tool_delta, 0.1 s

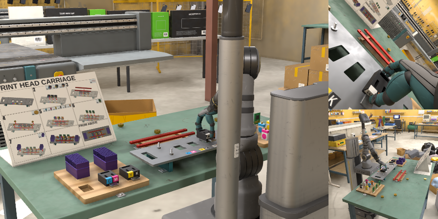R 147 493 1484, 0 100 0, -58 0 81, 50, tips 12 7 105, 19 69 105, 5 69 105. Base. Camera 1390, 0 26 97, 100 1 0

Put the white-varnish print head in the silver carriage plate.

R499500506500500500485t502536491i499481497m500482496 B500500500
